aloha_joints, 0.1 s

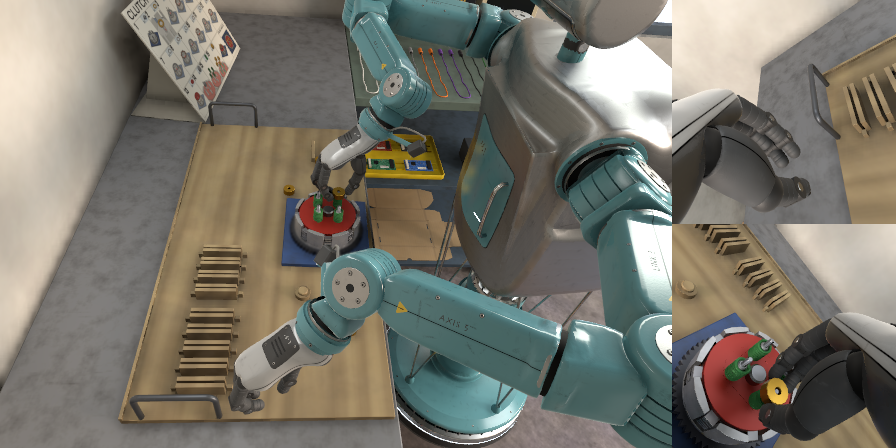R joints 107 13 -97 119 59 -87 97, 429 21 961, -2 -3 -100, 98 19 -2, 21, tips 14 28 124, 24 66 125, 6 62 123. L joints 128 71 -123 108 62 -65 69, 537 418 971, 0 0 -100, -91 -42 0, 21, tips 15 -29 125, 23 -64 126, 7 -65 126. Torso joints 262. Base. Camera 508 676 1552, -8 -69 -72, -100 4 8
[2.233, 1.244, -2.149, 1.891, 1.079, -1.134, 1.204, 0.22, 0.015, -0.029, 0.125, 0.023, -0.064, 0.126, 0.007, -0.065, 0.126, 1.871, 0.231, -1.692, 2.076, 1.025, -1.518, 1.699, 0.22, 0.014, 0.028, 0.124, 0.024, 0.066, 0.125, 0.006, 0.062, 0.123, 0.262, 0.000, 0.000, 0.000]

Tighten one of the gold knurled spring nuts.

[2.230, 1.243, -2.150, 1.888, 1.078, -1.131, 1.204, 0.22, 0.015, -0.029, 0.125, 0.023, -0.064, 0.126, 0.007, -0.064, 0.126, 1.856, 0.388, -1.694, 2.094, 1.061, -1.168, 1.172, 0.23, 0.014, 0.028, 0.124, 0.024, 0.066, 0.125, 0.007, 0.064, 0.124, 0.262, 0.000, 0.000, 0.000]
